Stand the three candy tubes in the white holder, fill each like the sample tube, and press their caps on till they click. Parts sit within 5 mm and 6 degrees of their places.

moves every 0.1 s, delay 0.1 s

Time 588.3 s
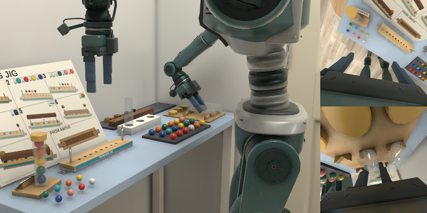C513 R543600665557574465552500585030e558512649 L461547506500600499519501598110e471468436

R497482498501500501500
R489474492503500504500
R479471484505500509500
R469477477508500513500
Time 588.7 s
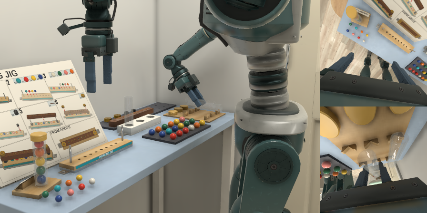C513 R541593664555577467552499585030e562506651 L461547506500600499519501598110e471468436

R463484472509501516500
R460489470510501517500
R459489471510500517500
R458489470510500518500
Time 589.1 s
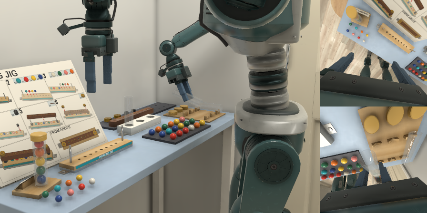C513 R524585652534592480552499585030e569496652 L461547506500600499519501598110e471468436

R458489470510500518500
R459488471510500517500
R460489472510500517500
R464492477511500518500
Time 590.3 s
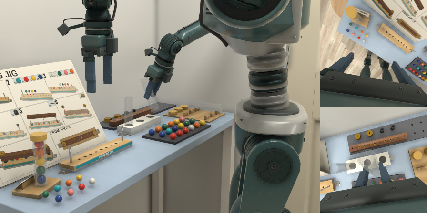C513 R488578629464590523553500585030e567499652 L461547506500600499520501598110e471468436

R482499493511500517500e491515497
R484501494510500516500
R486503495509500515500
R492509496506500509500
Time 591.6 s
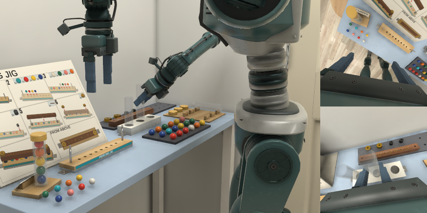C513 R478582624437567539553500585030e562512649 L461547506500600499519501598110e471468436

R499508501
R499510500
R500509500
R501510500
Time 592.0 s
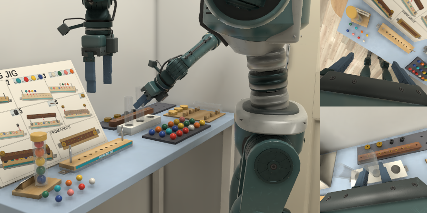C513 R478585625437567539553500585030e562514648 L461547506500600499520501598110e471468436

R501511500
R500512500
R500511500
R500507500
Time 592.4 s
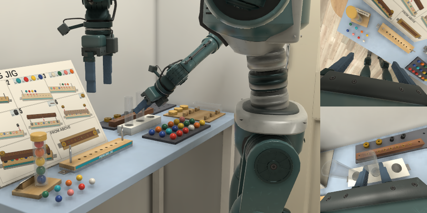C513 R478590625437567540553500585030e561516647 L461547506500600499520501598110e471468436

hold
hold
hold
R501502500500500500512
hold
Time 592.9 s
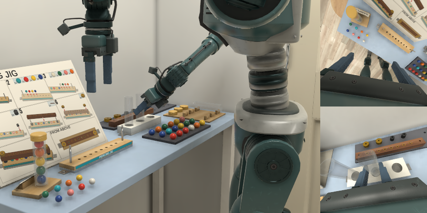C513 R478591625437567540553500585030e561517647 L461547506500600499519501598110e471468436

hold
hold
R502496498
R507490495
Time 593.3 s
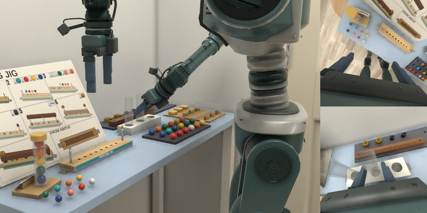C513 R478591625437567540553500585042e561517647 L461547506500600499519501598110e471468436

R515481490
R523471486
R529466487499500497500
R533465494496500493500
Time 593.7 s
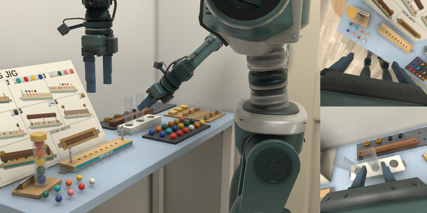C513 R483586622437567540553500585042e564513648 L461547506500600499519501598110e471468436

R533471506493500488500
R528481517491500485500
R524488524490500483500
R522491526489500483500
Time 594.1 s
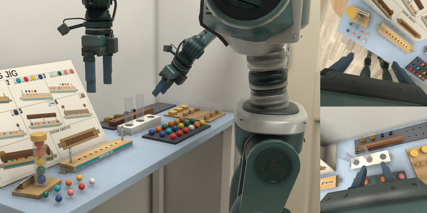C513 R497572622448579533553499585042e573495652 L461547506500600499519501598110e471468436

R521492527489500483500
R522493527489500483500
R523495527489501483500
R524497527489501483500e509486495
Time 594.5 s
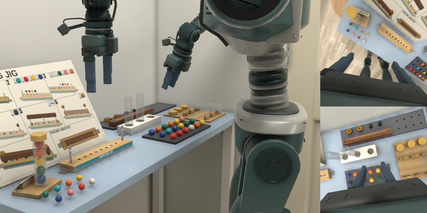C513 R506569634469593520553499585042e581478651 L461547506500600499519501598110e471468436

R525500526489500482500e507495497
R526503526488500482500e502499499
R527506526488500483500
R529510527489500483500
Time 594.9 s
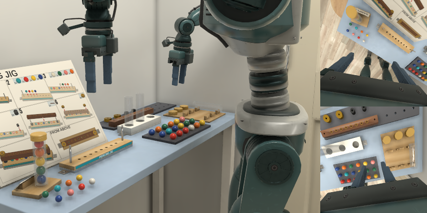C513 R516568645494600504553500585042e583474650 L461547506500600499519501598110e471468436

R529513527489499483500
R530515527489499482500
R530515527490500482500
R530515528490500482500
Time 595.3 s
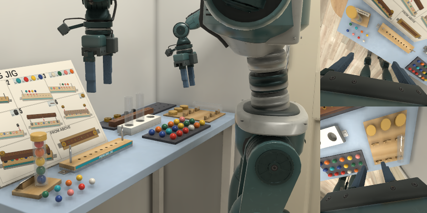C513 R528573656519598488553501585042e580479651 L461547506500600499519501598110e471468436

R530515528490500483500
R530515529490500483500
R529515528490500483500
R527516526491499484500
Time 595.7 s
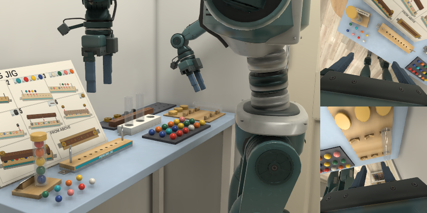C513 R541579668541587474553501585042e574491653 L461547506500600499519501598110e471468436

R521515520493499487500
R512515511
R505512505500499497500
R502508502
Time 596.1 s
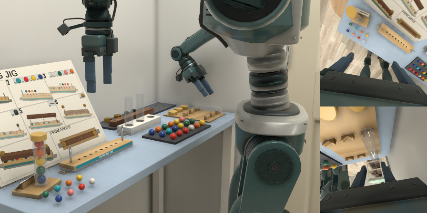C513 R549586676555575464553501585042e565505651 L461547506500600499519501598110e471468436

R500505501500500499500
R500503501e494501499
hold
hold
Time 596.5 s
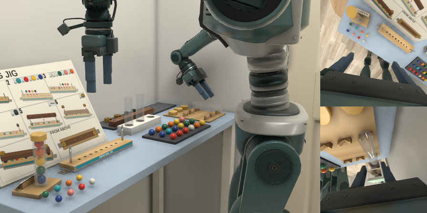C513 R550588676557574464553500585042e563507650 L461547506500600499519501598110e471468436

R500501500
hold
hold
hold
R500507501
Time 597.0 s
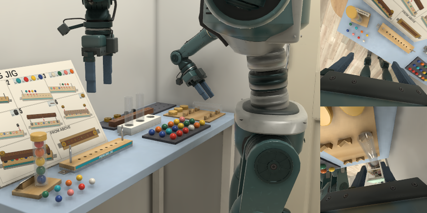C513 R550589677557574465553500585042e562507650 L461547506500600499520501598110e471468436

R499514501
R499519500
R499520500
R500519500
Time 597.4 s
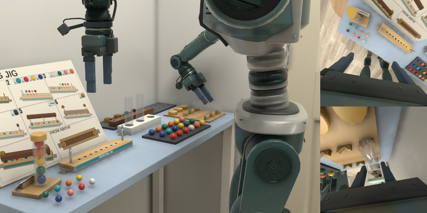C513 R550594677557574464553500585042e560511649 L461547506500600499520501598110e471468436

R500516500
R500509500
hold
hold
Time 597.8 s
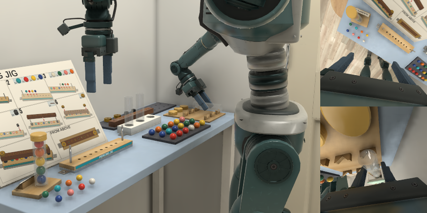C513 R550600677557574464553500585042e556517646 L461547506500600499519501598110e471468436

R500500501500500500479
hold
hold
hold
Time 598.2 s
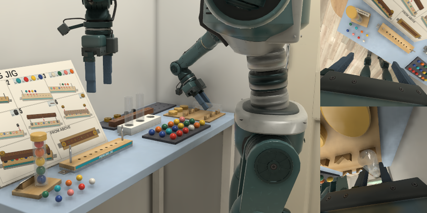C513 R549600677557574464553500585030e555517646 L461547506500600499519501598110e471468436

R500495500
R500487499
R494478496502500503500
R484472489505500507500
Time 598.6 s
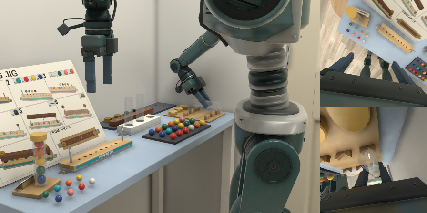C513 R549596677557575465553500585030e557515647 L461547506500600499519501598110e471468436

R474473482507500511500
R467481476509500515500
R462488472509501517500
R460489471510501518500
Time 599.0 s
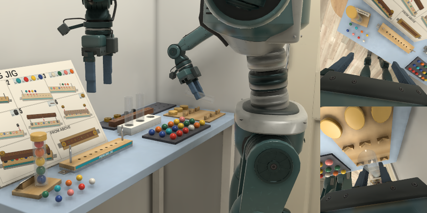C513 R540587670545585473552499585030e569500652 L461547506500600499519501598110e471468436

R460489472510500518500
R460489472510500518500
R459489473510500518500
R459489474510501518500
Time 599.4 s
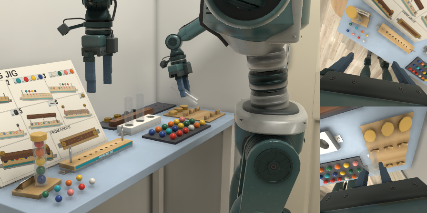C513 R522582657519598489552500585030e574490653 L461547506500600499519501598110e471468436

R463490477510500517500
R469493480511500517500
R473495485511500517500
R477497488510500517500
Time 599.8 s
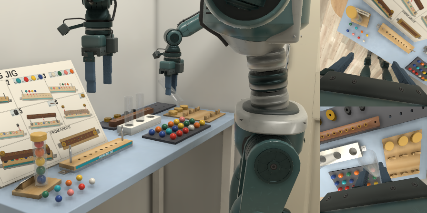C513 R507579648494600505553499585030e575487653 L461547506500600499520501598110e471468436

R479499491510500518500
R481499492511500518500
R482499492511500517500
R482499493510500517500
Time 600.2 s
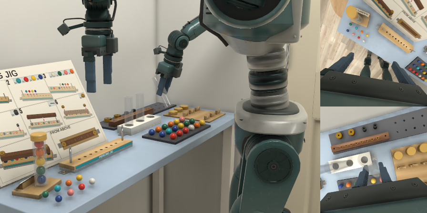C513 R499578644470593520553499585030e576486652 L461547506500600499520501598110e471468436

R482499494510500517500
R483499494511500517500
R484500494511500517500
R486503495510500516500
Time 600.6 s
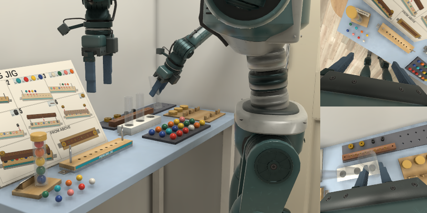C513 R491578641448579533553500585030e575491652 L461547506500600499519501598110e471468436

R489506496507500512500
R493510497504500507500
R497510499502500503500
R499508500
